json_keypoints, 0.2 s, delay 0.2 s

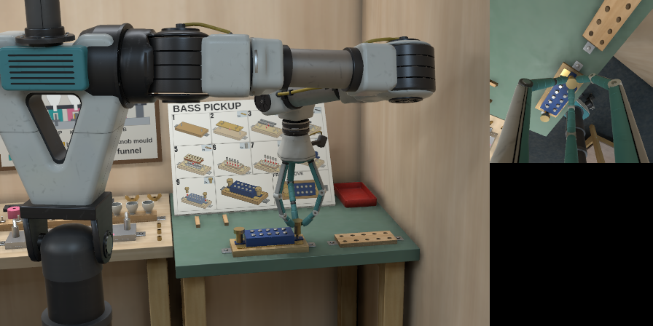R 450 -362 62, 0 -1 -100, -95 -31 0, 19, tips 0 -15 198, 14 9 198, -14 8 199. Base. Camera -1154 -473 653, 95 13 -27, 13 -99 -3
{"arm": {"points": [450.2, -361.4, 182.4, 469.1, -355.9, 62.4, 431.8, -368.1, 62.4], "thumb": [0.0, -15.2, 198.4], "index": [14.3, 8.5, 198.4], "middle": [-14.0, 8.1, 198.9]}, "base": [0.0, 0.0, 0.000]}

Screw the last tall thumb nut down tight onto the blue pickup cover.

{"arm": {"points": [450.4, -361.4, 175.2, 462.5, -358.2, 55.2, 439.1, -365.9, 55.2], "thumb": [0.0, -3.5, 194.7], "index": [-2.2, -2.0, 191.9], "middle": [2.6, -0.8, 193.0]}, "base": [0.0, 0.1, 0.000]}
